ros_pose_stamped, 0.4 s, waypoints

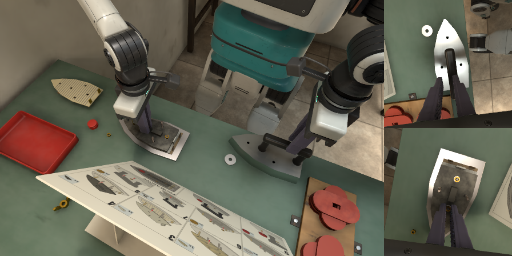R 439 -145 38, 0 0 -100, 96 27 0, 9. L 327 211 121, 0 0 -100, -99 -14 0, 21. Base. Camera 666 118 580, -46 -24 -86, -52 85 4
right_pose: {position: {x: 0.4388, y: -0.1452, z: 0.0377}, orientation: {x: -0.605, y: -0.796, z: -0.002, w: 0.001}}
right_gripper: {position: 0.0095}
left_pose: {position: {x: 0.3274, y: 0.2108, z: 0.1209}, orientation: {x: 0.754, y: -0.657, z: 0.000, w: 0.001}}
left_gripper: {position: 0.0206}
base: {forward: 0.0000, left: 0.0000, turn_left: 0.000}

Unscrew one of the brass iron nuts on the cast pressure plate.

right_pose: {position: {x: 0.4392, y: -0.1451, z: 0.0408}, orientation: {x: -0.481, y: -0.877, z: -0.002, w: 0.001}}
right_gripper: {position: 0.0068}
left_pose: {position: {x: 0.3273, y: 0.2107, z: 0.1214}, orientation: {x: 0.754, y: -0.657, z: 0.000, w: 0.001}}
